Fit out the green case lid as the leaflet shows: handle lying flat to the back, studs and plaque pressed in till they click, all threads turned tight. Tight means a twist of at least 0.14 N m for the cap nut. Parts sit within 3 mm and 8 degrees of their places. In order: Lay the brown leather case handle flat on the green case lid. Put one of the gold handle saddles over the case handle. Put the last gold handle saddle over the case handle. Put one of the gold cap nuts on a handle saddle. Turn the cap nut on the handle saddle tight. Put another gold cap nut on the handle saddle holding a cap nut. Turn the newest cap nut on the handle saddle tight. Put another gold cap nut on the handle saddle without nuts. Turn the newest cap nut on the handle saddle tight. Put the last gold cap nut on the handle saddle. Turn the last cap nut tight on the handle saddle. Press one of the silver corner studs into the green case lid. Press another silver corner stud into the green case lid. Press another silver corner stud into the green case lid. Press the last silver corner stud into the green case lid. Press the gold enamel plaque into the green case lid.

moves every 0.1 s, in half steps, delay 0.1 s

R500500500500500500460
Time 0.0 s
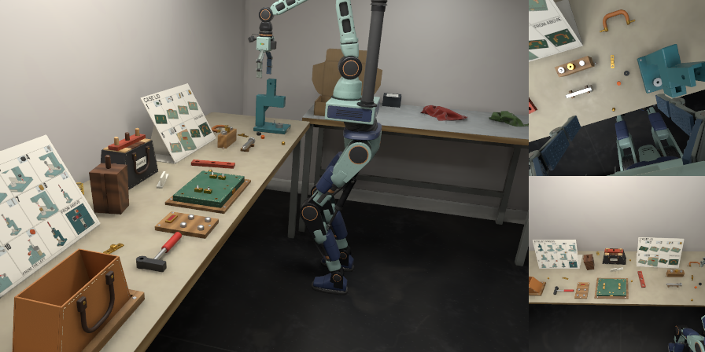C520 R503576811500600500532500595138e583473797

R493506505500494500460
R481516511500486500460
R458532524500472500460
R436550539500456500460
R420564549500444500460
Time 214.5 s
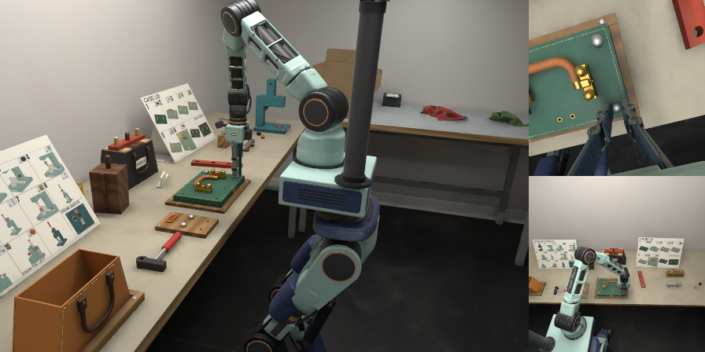C520 R480642650500600500527500596020e483505594

hold
hold
hold
R500486500
R499466496
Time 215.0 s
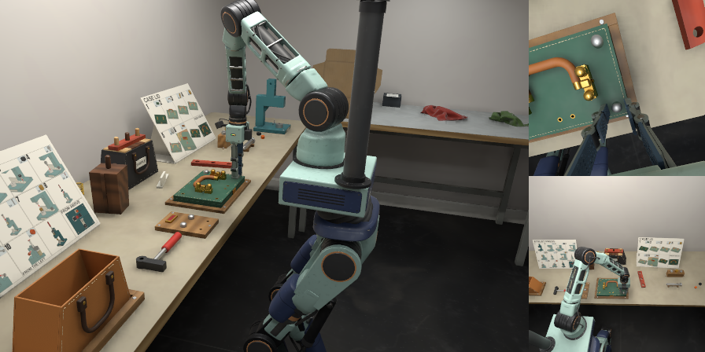C520 R480642650500600500527500596032e483505594

R494440485500504500500e507466457
R488426468500512500500e508458437
R476444436500530500500e501460423
R467476408499546498500
R459494391499552498500
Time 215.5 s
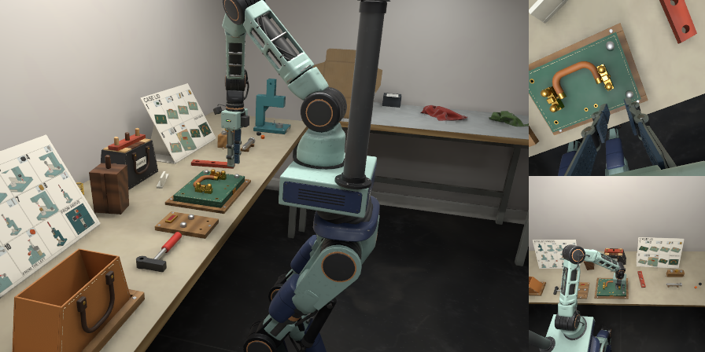C520 R476627640499600500543500590032e485496581

R461498391499552498500
R463498390499552498500
R462500393500550500500e496494410
R459502391500550500500
R459500391497552499500
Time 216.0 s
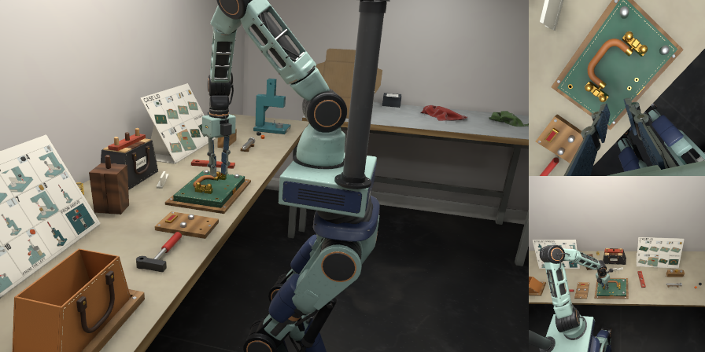C520 R465627610500600501580500559032e483492556

R462500393498552501500
R462500393500552500500e513506410
R460500389500552500500e513512405
R459500391498552501500e517516410
R462500393498552501500
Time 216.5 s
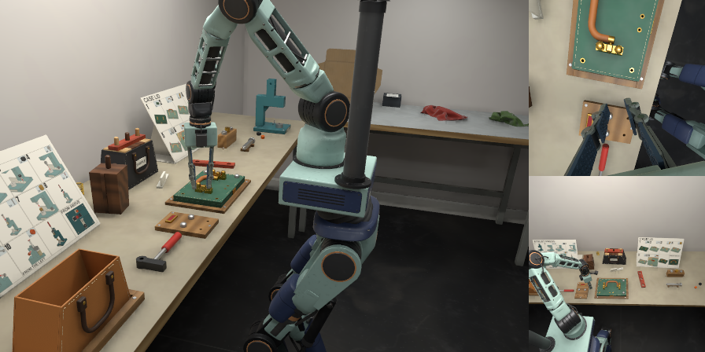C520 R454627579500600501599500514032e486493531

R462504393500550500500
R465524406500544500500
R473544429498534501500
R485546461498520501500
R496536489
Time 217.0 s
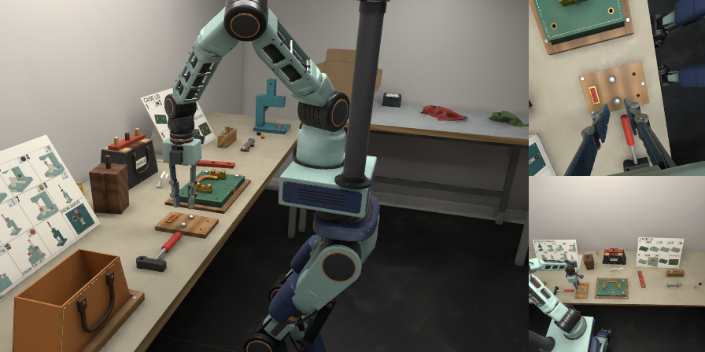C520 R445633555501600500597500475032e489501510

R500520500
R501506502
hold
hold
R500508500e495508498
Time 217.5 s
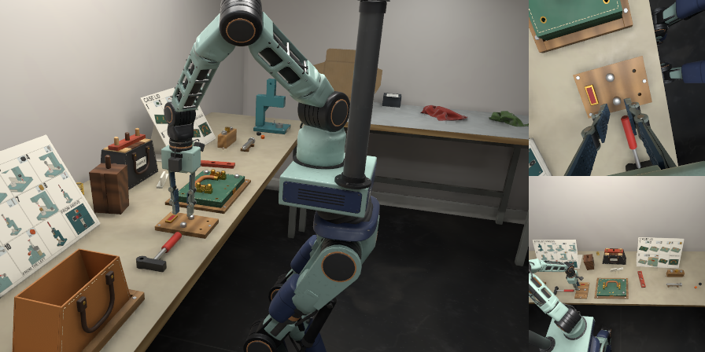C520 R444637555500600500596500473032e486504510

R500520500e489514498
R500534500e479520501
R500542500e474524504
R500534500e478520504
R502524499e486514503
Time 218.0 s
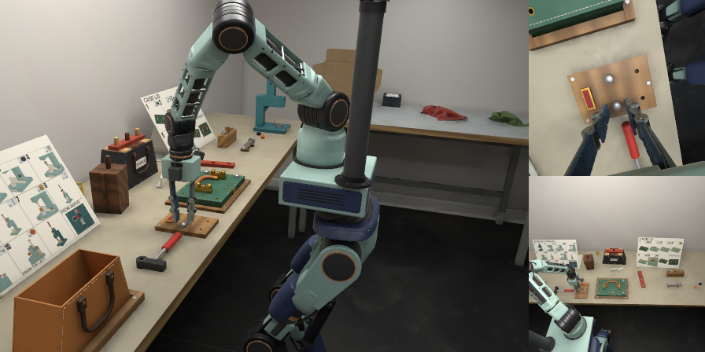C520 R444644555500600500596500473032e482508510

R500512500e493506503
Re499502503
hold
R502500499498500501467
hold
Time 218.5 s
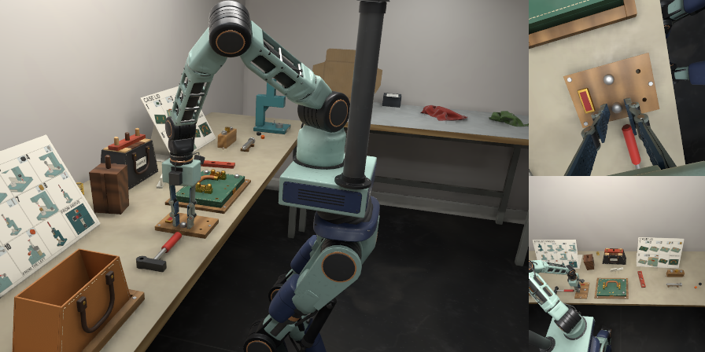C520 R444647555500600500596500474032e480510511

R501500502
hold
hold
hold
hold
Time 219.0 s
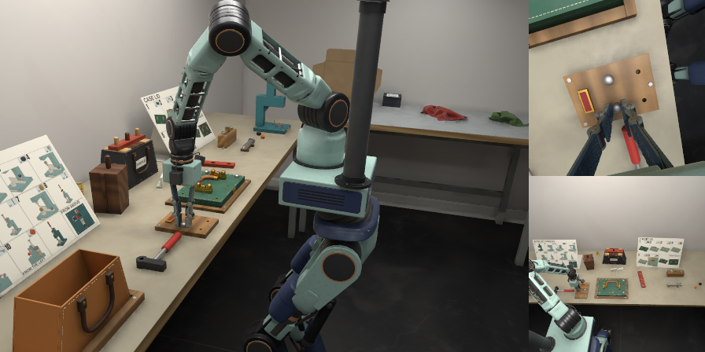C520 R444647555500600499596500473018e480509511

hold
R500484500
R498464501
R498436507e535468491
R497418516502494499500e542458499
R493428539500466500500e523458528
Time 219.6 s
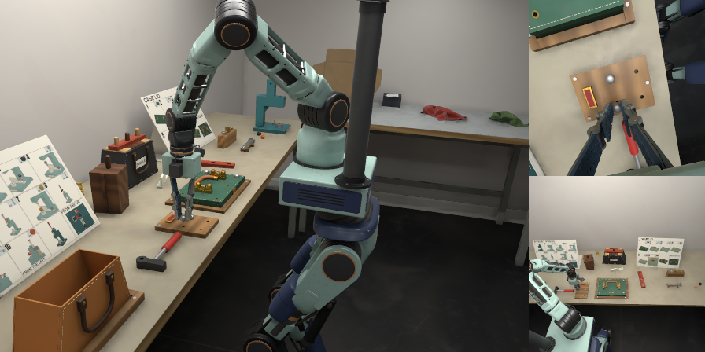C520 R444639555499600499596500473018e485505511

R487450567499436498500e496468557
R483476592499418498500e472480579
R482494605500410500500e461490589
R483500607500408500500e462498591
R482500605500408500500e468500591
